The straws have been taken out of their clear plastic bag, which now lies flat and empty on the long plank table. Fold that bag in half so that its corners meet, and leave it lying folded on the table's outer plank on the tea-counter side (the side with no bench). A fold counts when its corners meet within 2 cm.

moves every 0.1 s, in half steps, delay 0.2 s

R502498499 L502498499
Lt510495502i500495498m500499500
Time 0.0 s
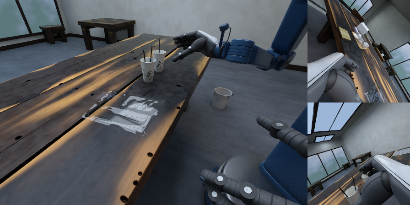C535 R530554432411538524513469594136t521485675i530648677m506649678r482650673l460647646e672568447 L543560290448519583577468555136t521515675i530352677m506351678r482350673l460353646e704575252

Lt552463501i502479490m500487498r500495499l500499499
R503498501 L503498501t581420481i505460476m500467494r498483494l496494496
Lt569385452i507452466m500452483r495459479l491486490
Lt513380434i506466473m501450471r494455471l485474478
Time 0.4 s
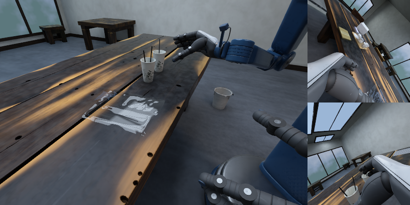C535 R530554432411538524513469594136t521485675i530648677m506649678r482650673l460647646e672568447 L543560290448519583577468555123t576479675i532334669m506335676r482343671l460354646e704575252

Lt474415449m501474482r496473481l487477479
Li501496495m500486487r498486487l492487486
Lt483488494i501496495m500493493r499493493l496494493
Lt493497500r499494494l498496495
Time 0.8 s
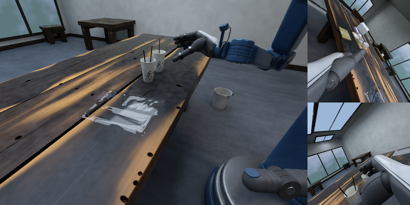C535 R530554432411538524513469594136t521485675i530648677m506649678r482650673l460647646e672568447 L543560290448519583577468555041t585356607i538300642m506289651r476300644l446331628e704575252

Ri499500500m500497500 Lt497499500i500498497
Ri497500500m500473498r500485502l500497502 Lm500499499l500500499
Ri494500500m501438479r501441491l502469509 Lt500499499
Ri493500499m502424446r502417458l509424494 Ll499495494
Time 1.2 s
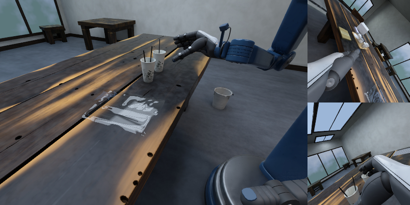C535 R530554432411538524513469594136t521485675i529648677m506640678r482646673l460646646e672568447 L543560290448519583577468555042t578353607i538297638m506282645r475294638l444331627e704575252

Rm503446440r503431425l510415454
Rm502478458r502469435l506447436
Rl501487452
Rm500498491r501500492l500501479
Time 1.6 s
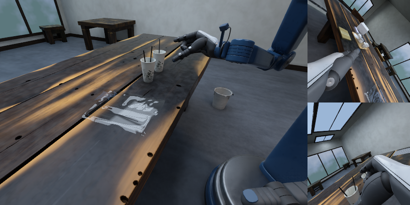C535 R530554432411538524513469594097t521484675i522643678m508563616r485557604l470554607e672568447 L543560290448519583577468555042t579353606i538297638m506282645r475294638l444328624e704575252

Ri500501500m500500493r501501497l501501493 Ll500501500
R503498501504496500500t500503501i500498500l501500496 L498498517496502502500
R505500497509492500500t500507501i500494500 L493498542493506504500
R509504495512488498500t500510501i500491500 L485498571488510506500l499495493
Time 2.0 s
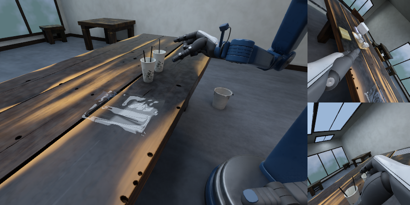C535 R530554432411538524512468594096t521485675i522643678m509562606r486557594l470555586e672568448 L543560291448519583577469555042t579353606i538297638m506282645r475294638l444331628e703576252

R512506496516484496500t500510501i500491500 L480500592481512507500
R511504494519480497500t499510500i499491500 L478502604480514508500
R511506494521480498500t499510500i499490500 L477502607478516509500
R512506494521480498500t500511500i500490500 L476506605476518510500
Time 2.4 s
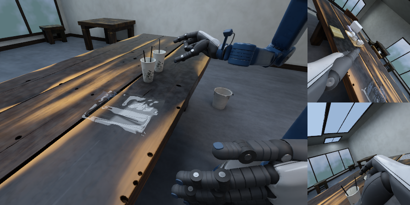C535 R532555431409538518501458591077t521498677i522631678m509562605r486557594l470555585e676562457 L539561309454526585583479551042t579353606i538297638m506282645r475294638l444329626e696579259

R511504492521478498500t500510500i500489500 L475510603476518510500
R511504492521478496500t500511500i500490500 L473512604474518511500e432504499
R511504492521480496500t500510500i500489500 L473516604472518512500e424500483
R511504492521480498500t500510500i500489500 L474518597472520512500e419496479
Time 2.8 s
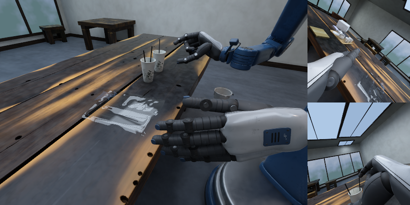C535 R534557429408538510487445582057t521511677i521617678m509562605r486557594l470555585e678552470 L533564331463538585590494542042t579353606i538297638m506282645r475294638l444329626e683581263

R511504492521478498500t500510500i500489500 L474522593472520512500e411490472
R511502492521478498500t500510500i500489500 L472524585471520513500e410488475
R511502492521480496500t500510500i500494500 L474528576471520513500
R511502492521480498500t500510500i500494500 L475530569471522513500
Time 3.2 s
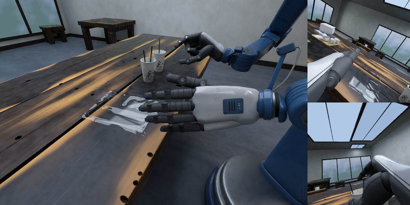C535 R535558427408539503474433570037t521524677i521603678m509562605r486557594l470555585e678542482 L528570351471552580595509528042t579353606i538297638m506282645r475294638l444329626e665579258

R511504492521480498500t500500499i500497500 L474532563471522513500
R511504492521478498500t501510498i501485497m500500498r500500498l501501498 L474534554471520513500
R509504491521478496500t500501500i499498500m500500501r499500500l500500499e474440554 L475536547472520512500
R511502490522480495500t500503500m500500501r500500501e471440553 L476536540472520512500
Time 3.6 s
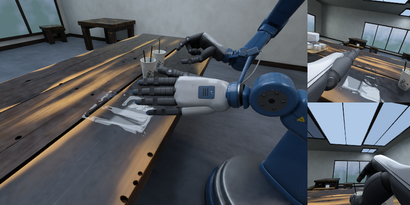C535 R537560425409541496463424554026t521531676i522596678m509562604r486557593l470555585e676531492 L522578364478566572597522509042t579353606i538297638m506282645r475294638l444329626e650576258

R511502492522480495500t500501500i500501500r500500501 L474540532471520513500
R511502492521480498500t500502500i500502500 L474542525471520513500
R509502491521480498500 L476542519472520512500
R509504491521480498500 L477544512472520512500
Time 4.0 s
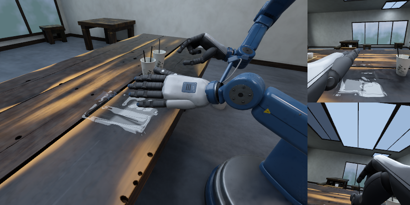C535 R539561423411545489454419535021t522536676i522594678m509562605r486557594l469555584e670519502 L517587372481578560595531489042t579353606i538297638m506282645r475294638l444329626e635571256

R511502490521478496500 L477546508471520513500
R511502492521478496500 L475546500471520513500
R511502490521480496500 L477546494472520512500
R508502489519482497500e505472509 L478544489474518511500e446462483
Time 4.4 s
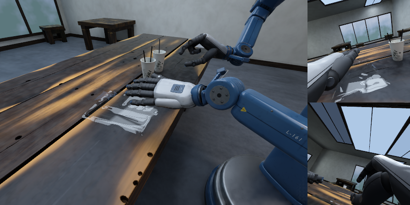C535 R541562421415550483448416515022t522536676i522597678m509562605r486557594l469555584e664507509 L512597373482587545588535468042t579353606i538297638m506282645r475294638l444329626e623564253

R507500492515486499500e573510476 L484540486479516511500
R509498495513488500500e606528456 L487532484482514509500
R512498496513488500500e601530452 L490532485481514507500
R511498494512486498500e582524455 L486536482480514508500
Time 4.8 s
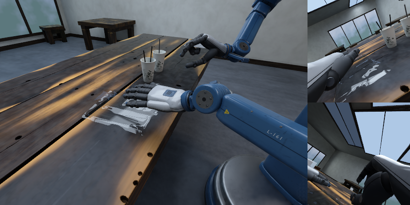C535 R542564419418554480445416499022t522536676i522597678m509562605r486557594l469555584e674506506 L508607371480592532581534452042t579353606i538297638m506282645r475294638l444329626e613557250

R506502495512486498500e563520460 L485540481481514507500
R504500495511488499500e543514471 L488532481486512507500
R505500497506492499500e524510481 L494518488489508506500
L499506494
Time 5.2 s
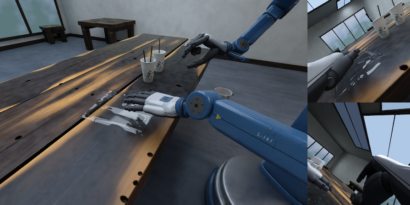C535 R543564418421557478445418486022t522536676i522597678m509562605r486557594l469555584e688510498 L504615367477595522573531440042t579353606i538297638m506282645r475294638l444329626e607552248

hold
hold
hold
hold
hold
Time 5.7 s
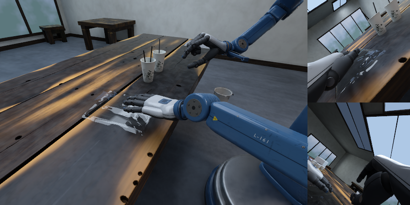C535 R544565418421557477445418485022t521536676i522597678m509562605r486557594l469555584e690510497 L504616366477595520572531438042t579353606i538297638m506282645r475294638l444329626e606551248

R504496498 L505496497
hold
R504496498
hold
hold
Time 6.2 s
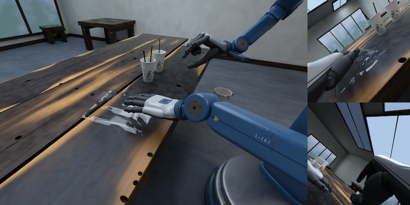C535 R544564418421557477445418485022t521536676i522597678m509562605r486557594l469555584e690510497 L504616366477595520572531438042t579353606i538297638m506282645r475294638l444329626e607551248

R504498498
R504498495
R505496493500498500500e502506495
R506496490498496501500e503508494
R507496487498496501500e503506496
R509496482496494502500e503508496
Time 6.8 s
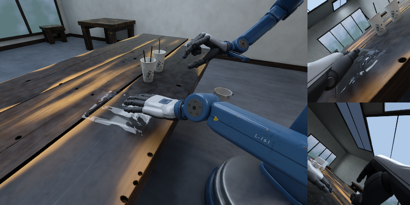C535 R544564417422557477445418484022t521536676i522597678m509562605r486557594l469555584e691511496 L504616366477595520572531438042t579353606i538297638m506282645r475294638l444329626e607551248

R511494478496492500500e503508494
R514496475496490500500e505508493
R515496472495490498500e505508493
R517500468495488498500e504510491
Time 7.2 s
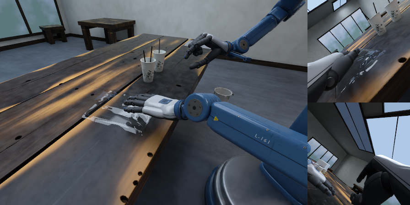C535 R546564413423557472446418484022t521536676i522597678m509562605r486557594l469555584e692512495 L504616366477595520572531438042t579353606i538297638m506282645r475294638l444329626e607551248

R519502467494488497500e506512490
R519502467494486497500e506512490
R520504465495486496500e506512490
R522508464496486493500e507512487
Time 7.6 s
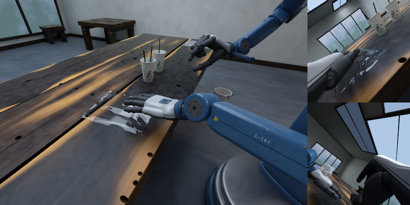C535 R550564406427557462445418483022t521536676i522597678m509562605r486557594l469555584e695515492 L504616366477595520572531438042t579353606i538297638m506282645r475294638l444329626e607551248

R523512466495488491500e509512486
R522514468495488491500e509514486
R522516468497488490500e508516485
R521520471498490488500e508516485
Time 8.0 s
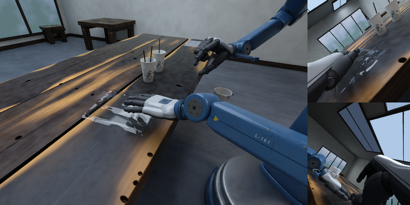C535 R554567399432559456443420480022t521536676i522597678m509562605r486557594l469555584e698518488 L504616366477595520572531438042t579353606i538297638m506282645r475294638l444329626e607551248

R520522474497492486500e510516484
R518526477499494485500e509516482
R515526481501498484500e509516479
R513526486501500484500e509516479
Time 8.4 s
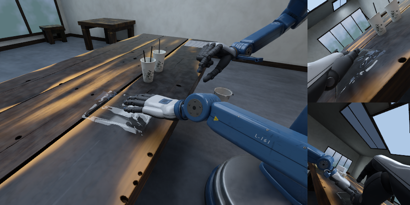C535 R558572393441564451437425478022t521536676i522597678m509562605r486557594l469555584e701522483 L504616366477595520572531438042t579353606i538297638m506282645r475294638l444329626e607551248

R511528490501502484500e511518478 L502498499
R506528495502506486500e510520477
R504526498502508486500e510518477
R501524502502510486500
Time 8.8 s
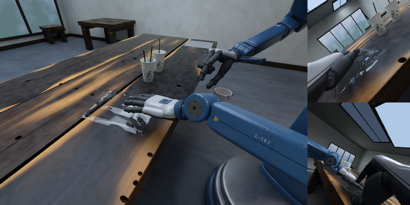C535 R560580391448571453428434479022t521536676i522597678m509562605r486557594l469555584e704525478 L504616366477595520572531438042t579353606i538297638m506282645r475294638l444329626e607551248

R495522507500514487500
R494520510499516489500e510520472
R493516513500518491500e512518471
R490510516501520493500e510518472
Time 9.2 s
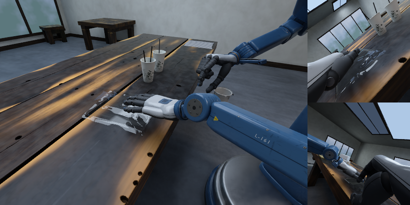C535 R559584392451575456421440485022t521536676i522597678m509562605r486557594l469555584e706529472 L504616366477595520572531438042t579353606i538297638m506282645r475294638l444329626e607551248

R489506517500520496500e508518473
R487504518499520498500e507518474
R485500519497520499500e505518475
R485496519497522499500e506516477
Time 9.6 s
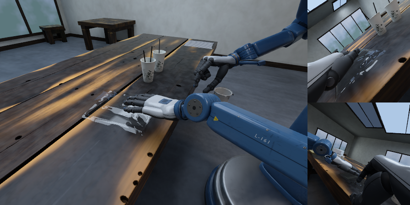C535 R557587396449577463418444497022t521536676i522597678m509562605r486557594l469555584e709532467 L504616366477595520572531438042t579353606i538297638m506282645r475294638l444329626e607551248

R488492520498520501500e504514478
R488490520497520504500e506514477
R488490520497518506500e504514478
R489486517497518506500e503514480
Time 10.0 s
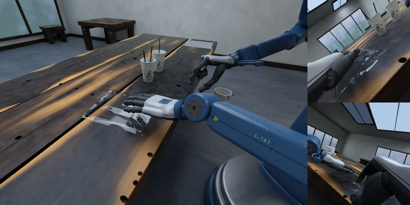C535 R553586401444577469418444510022t521536676i522597678m509562605r486557594l469555584e710535462 L504616366477595520572531438042t579353606i538297638m506282645r475294638l444329626e607551248

R492486515497516506500e502512483
R493484513497514506500e501512484
R494486510498512505500e502510486
R494486510498510505500e500510487
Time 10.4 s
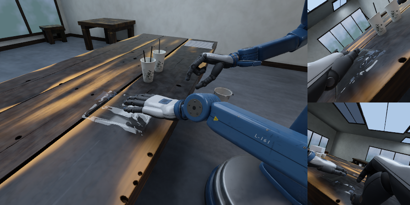C535 R550584405437573474422441521022t521536676i522597678m509562605r486557594l469555584e711537458 L504616366477595520572531438042t579353606i538297638m506282645r475294638l444329626e607551248

R496488509497508504500e499508489
R497490508497508504500e498506492
R499492503497506504500e497506495
R500494500e498506496
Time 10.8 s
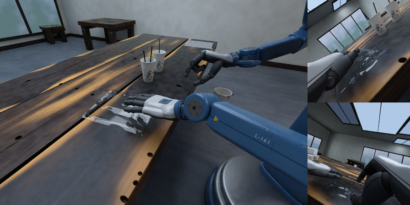C535 R548581407433571477426439528022t521536676i522597678m509562605r486557594l469555584e712538456 L504616366477595520572531438042t579353606i538297638m506282645r475294638l444329626e607551248

Re497504499
R503496501501500502500e496502502
Re497500504
hold
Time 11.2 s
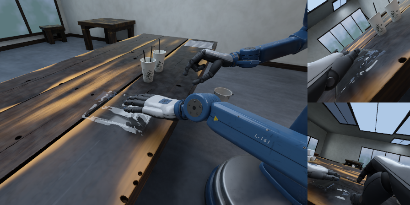C535 R548580408432570478427438530022t521536676i522597678m509562605r486557594l469555584e712538455 L504616366477595520572531438042t579353606i538297638m506282645r475294638l444329626e607551248

hold
L510508497
L516520496
L520532494
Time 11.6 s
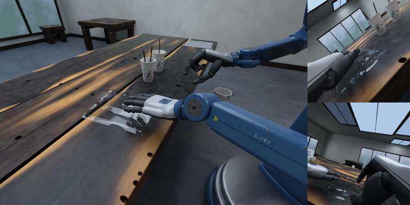C535 R548580408431569478428438529022t521536676i522597678m509562605r486557594l469555584e712538455 L504616366477595520572531438042t579353606i538297638m506282645r475294638l444329626e607552248

L520538494500498500500
R502498499 L518540495
L514538497
L506528499
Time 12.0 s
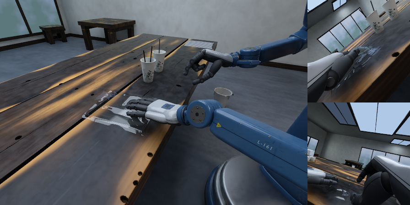C535 R548580408431569478428438529022t521536676i522597678m509562605r486557594l469555584e712538455 L508623365477595520573530439042t579353606i538297638m506282645r475294638l444329626e612556249

L504522500
hold
L503504496
L503502496m500502503
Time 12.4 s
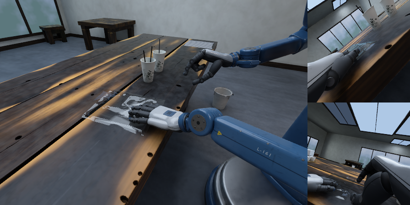C535 R548580408431569478428438529022t521536676i522597678m509562605r486557594l469555584e712538455 L509629365476595520573531439043t579353606i538296637m506280643r475294638l444329626e613557250

Lm500503503
hold
Lm500504504
hold
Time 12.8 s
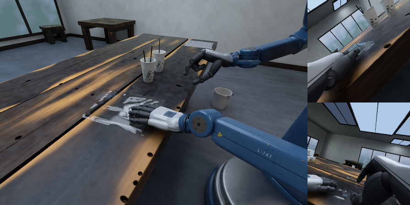C535 R548580408431569478428438529022t521536676i522597678m509562605r486557594l469555584e712538455 L509629365476595521572532439043t579353606i538296637m506280643r475294638l444329626e614557250

hold
Lm501504505
hold
Li501501501m501505505
Li500500501m500505505
Lm500505505
Lm500505506
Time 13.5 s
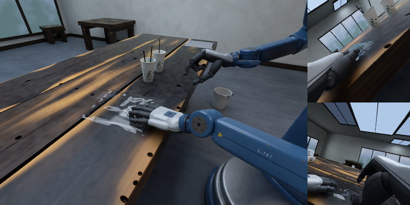C535 R548580408431569478428438529022t521536676i522597678m509562605r486557594l469555584e712538455 L509629365476595521572532439042t579353606i538297638m506281643r475294638l444329626e614558250

Li500501500
Li500499499
Li500500499
hold
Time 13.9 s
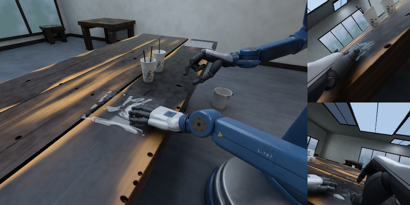C535 R548580408431569478428438529022t521536676i522597678m509562605r486557594l469555584e712538455 L509629365475595521572532439042t579353606i538297638m506282644r475294638l444329626e614558250

Lm500505506
hold
hold
hold
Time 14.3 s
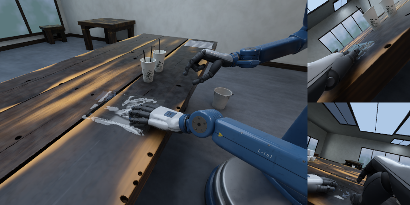C535 R548580408431569478428438529022t521536676i522597678m509562605r486557594l469555584e712538455 L509629365475595521572532439042t579353606i538296637m506282645r475294638l444329626e614558250

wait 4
Lm500505506
hold
Lm500506506
Lm500504504
Lm500505504
L509502495m500505505
L520502492
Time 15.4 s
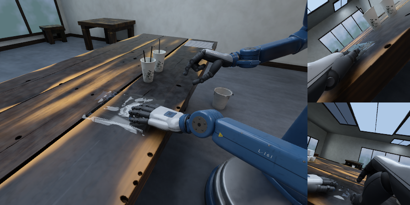C535 R548580408431569478428438529022t521536676i522597678m509562605r486557594l469555584e712538455 L509629365475595521572532439042t579353606i538296637m506282644r475294638l444329626e614558250

L537502485498502496500
L556504478498506496500m500506506
L567504472496508497500m500505506
L569504473498506496500
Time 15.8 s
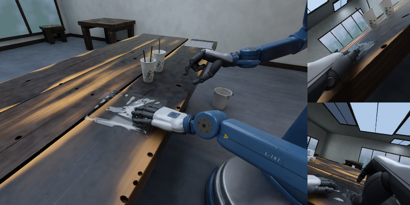C535 R548580408431569478428438529022t521536676i522597678m509562605r486557594l469555584e712538455 L515628362476595521571532438042t579353606i538296637m506283644r475294638l444329626e618559246

L569504473498506496500m501506507
L569506473498506496500m501505506e526490450
L565506473498508496500e521488453
L561504475m502505506e519488459
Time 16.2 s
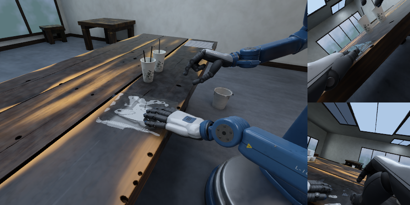C535 R548580408431569478428438529022t521536676i522597678m509562605r486557594l469555584e712538455 L529629357476594522568533435042t579353606i538296637m505282645r475294638l444329626e627560236

L552504479497506495500e515490468
L542504485e508490476
L525490487e498488479
L511468492e487480480
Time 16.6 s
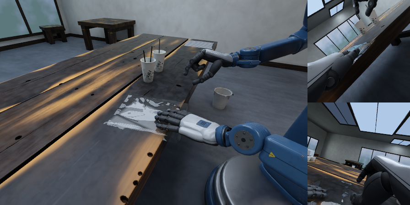C535 R548580408431569478428438529022t521536676i522597678m509562605r486557594l469555584e712538455 L539629353476594523566533433042t579353606i538296637m506282644r475294638l444329626e633559229

R511498490502502504500e514504475 L496440484498502496500e474468471
R525500474505502509500e534504439 L488418472m500499499
R534504457506502512500e536504434 L483416459m499496495
R534508448506502515500e514500475 L481430456m499496495
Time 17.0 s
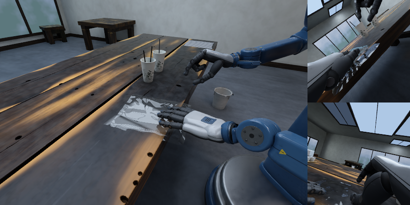C535 R550580406429568479429435529022t521536676i522597678m509562605r486557594l469555584e715538450 L539619350478595522566532432040t579353606i538296637m507287650r475294638l444329626e631554223

R530510449507502517500e484500526 L480446457
R527512448507502517500e462506556 L477452456
R525520435507502519500e440524558 L469448441m500499499
R524530420509502522500e439544525 L464446422
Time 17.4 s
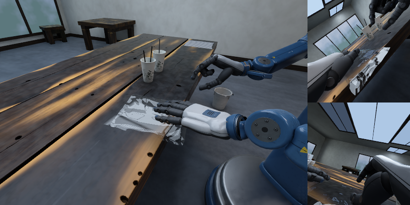C535 R556582395422560485438426527022t521536676i522597678m509562605r486557594l469555584e714539451 L534606341478595523566532432042t579353606i538296637m506283645r475294638l444329626e626545214

R517534408510500524500e448560482 L457448409
R508536403509500522500e438568472 L457452405
R499540408508500520500e425572474 L455458401
R492544412508500520500e421572465 L454462402499500498500
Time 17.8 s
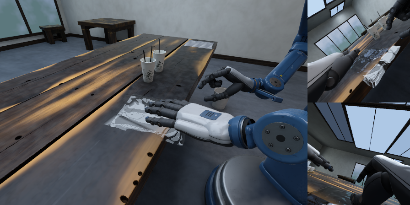C535 R559588378412547490452415522022t521536676i522597678m509562605r486557594l469555584e703550450 L526596324478595523566532432042t579353606i538296637m506282644r475294638l444329626e623530202

R487548414507500519500e413572462 L456470412
R481548420508500516500e399568471 L461474421
R473556453505500509500e402552490 L469482437
R468560485502500504500e426534496 L479484455
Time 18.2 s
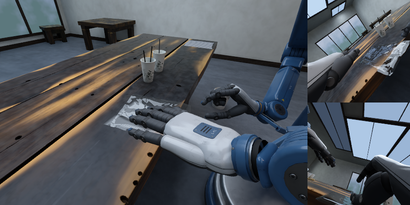C535 R556596360406534494466408517022t521536676i522597678m509562605r486557594l469555584e686564442 L517590305478595523566531431042t579353606i538296637m506282644r475294638l444329626e620512192

R459558508e444524497 L491492478
R454550515502498499500e454520495
R445538520502498499500
R442526523502500499500 L502498504
